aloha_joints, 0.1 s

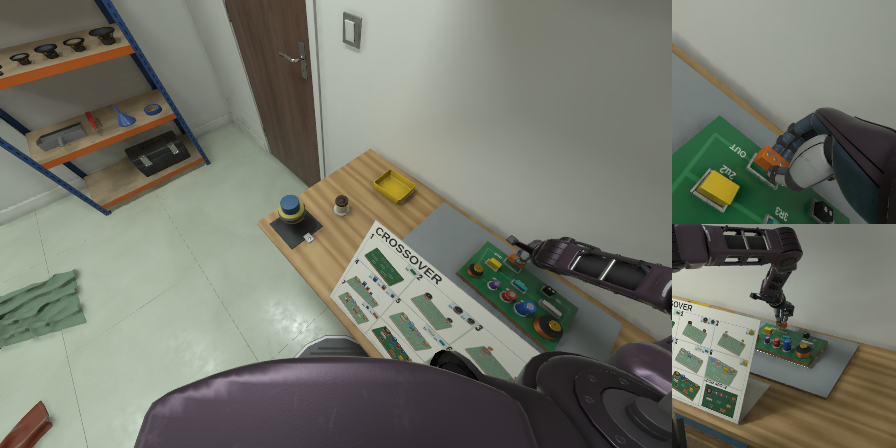R joints 61 79 -109 82 30 -35 105, 389 -546 76, 1 0 -100, 63 -78 0, 12, tips 13 26 104, 20 50 105, 6 50 105, -8 34 48, -18 34 44. Torso joints 786. Base. Camera 119 -4 693, 54 0 -84, 0 -100 0
[1.057, 1.379, -1.894, 1.437, 0.515, -0.606, 1.827, 0.14, 0.013, 0.026, 0.104, 0.020, 0.050, 0.105, 0.006, 0.050, 0.105, -0.008, 0.034, 0.048, -0.018, 0.034, 0.044, 0.786, 0.000, 0.000, 0.000]

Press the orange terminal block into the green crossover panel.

[1.044, 1.377, -1.900, 1.419, 0.517, -0.581, 1.825, 0.00, 0.014, 0.037, 0.101, 0.019, 0.044, 0.103, 0.005, 0.045, 0.103, -0.008, 0.034, 0.047, -0.018, 0.034, 0.044, 0.786, 0.000, 0.000, 0.000]
